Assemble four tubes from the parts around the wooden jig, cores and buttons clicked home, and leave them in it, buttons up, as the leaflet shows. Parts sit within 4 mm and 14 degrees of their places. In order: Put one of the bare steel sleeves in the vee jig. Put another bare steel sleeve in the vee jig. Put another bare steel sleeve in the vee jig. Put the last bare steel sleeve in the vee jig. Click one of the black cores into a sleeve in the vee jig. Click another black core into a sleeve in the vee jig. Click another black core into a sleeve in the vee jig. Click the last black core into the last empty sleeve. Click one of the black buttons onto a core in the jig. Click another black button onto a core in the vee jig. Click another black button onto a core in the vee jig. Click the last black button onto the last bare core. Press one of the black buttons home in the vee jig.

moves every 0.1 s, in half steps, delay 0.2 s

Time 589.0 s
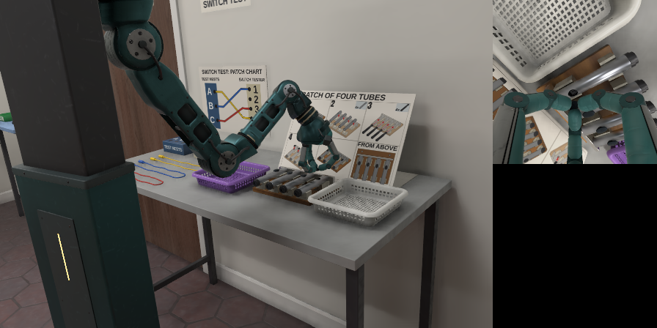C517 R545598534504600508404502529010t500486636i512507635m489506636e478574504

R498510500500486500500i499497498m502497498
R496518500500472500500i499497498m502497498
R496524498500464500500i499497498m502497498
R498524498500464500500i499497498m502497498
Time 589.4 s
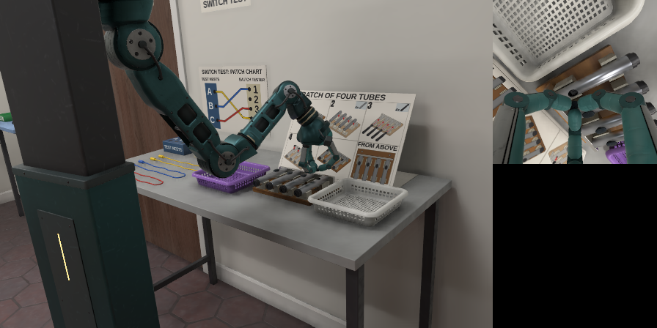C517 R545599534504600508403501525010t500486636i512507635m489506636e478575503

R498524500502476500500i499497499m502497498
R498520500502488500500i499497499m502497498
R498512500i499497499m502497498
Ri499498499m501497499
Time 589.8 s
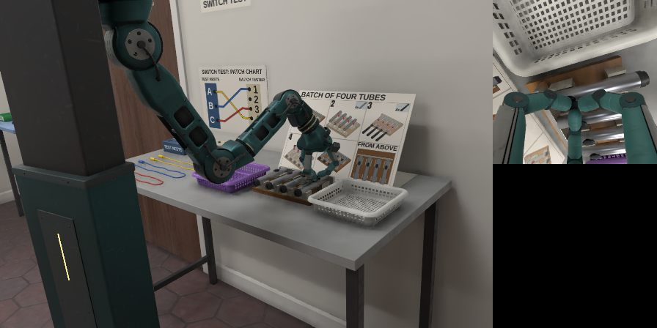C517 R545605534501600509400501501010t500486636i512507635m489506636e475577500

Rt500501500i500499500m501499500
Rt500499500i501500500m499500500
Rt500498500i501501500m499501500
Rt500498500i502501501m498501501
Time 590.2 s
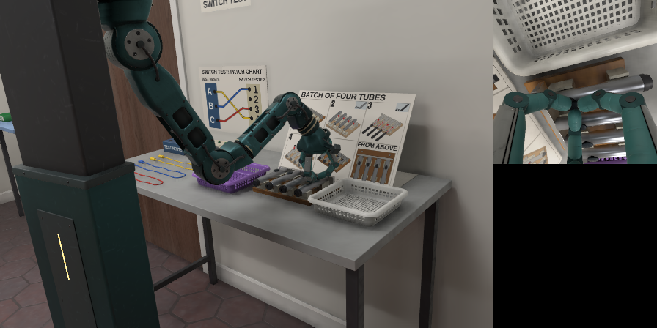C517 R545605534502600510400502500010t500485636i512507635m489506636e475577499

Rt500498500i503502500m498501500
R500504500t500496500i504502501m497502500
Ri505503501m497502500
Rt500499500i505503502m498501500
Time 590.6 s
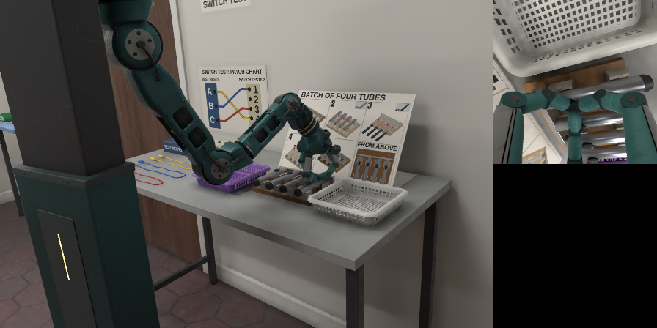C517 R544605534501600509400501500015t500482636i513507634m487508636e475577499

Ri505503503
hold
Ri504503504
hold
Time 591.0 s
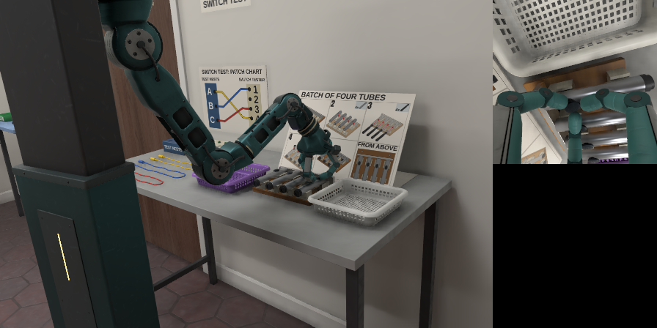C517 R545605534501600509400501500020t500481636i516509634m485509636e475577499

hold
Ri505503504
hold
Ri505503504
Rt500496500i509505505m495503500
R500502498i510506505
Ri511506506
R498502498i510506505
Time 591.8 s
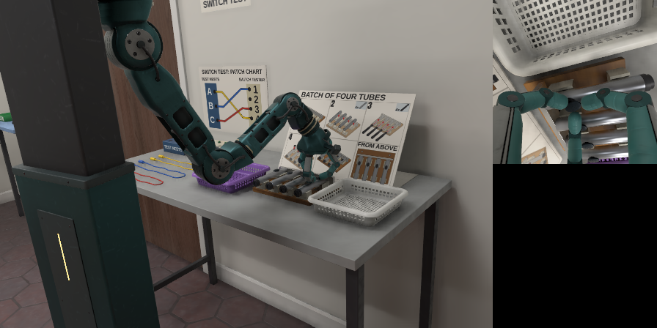C517 R545605534501600509400501500025t500479636i517510635m482510636e475577500

R498502500498512500500
R498504502494530500500i507504504
R498504504492542503500t500500501i505503504
R496504504492548505500
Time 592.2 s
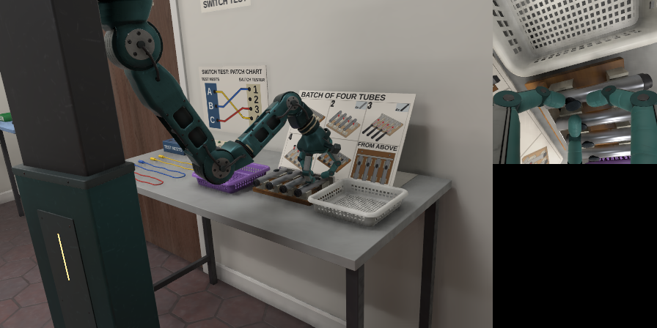C517 R545605534502600509400502503032t500477636i523513637m480512636e475577500

R498504504494548504500i503501503
R498502504494546504500i502501503
R500502502494534502500i500500502
R500504502498516500500i498499500
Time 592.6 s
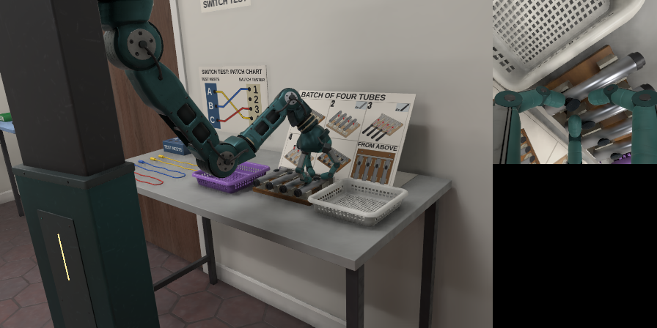C517 R544605535501600503406500534034t500477637i525515638m480512636e478574505

Ri495497497
Ri494497496
hold
Ri498499499
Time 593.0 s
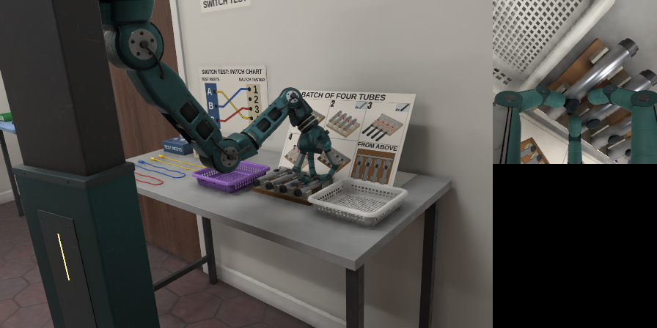C517 R544605535500600501412500548033t500477637i524514639m480512636e479573507

hold
Rt500504499i496498500m504498500
R500500500t500505500
Ri496497500
